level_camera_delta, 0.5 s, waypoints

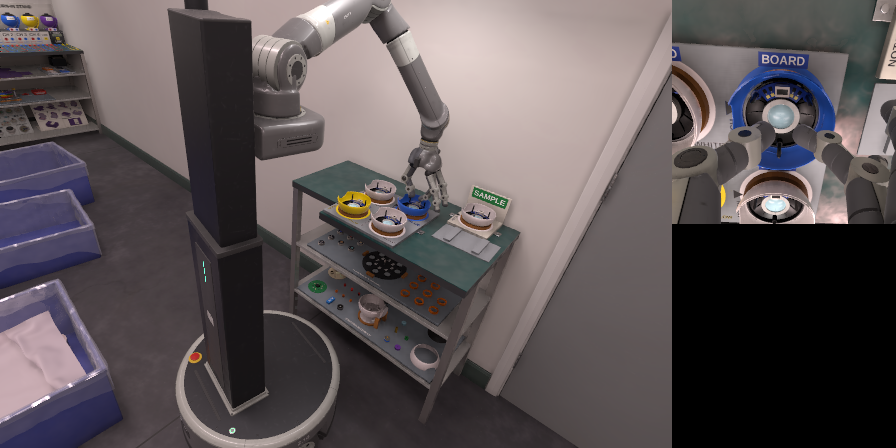R 345 587 1186, 0 100 0, 75 0 -66, 16, tips 0 -21 176, 30 97 176, 0 19 178, -30 97 175. Base. Camera 674, 5 53 85, 100 -9 0

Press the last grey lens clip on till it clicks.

R499529498500500500501t500500500i500500500m500500500r500499500 B500500500
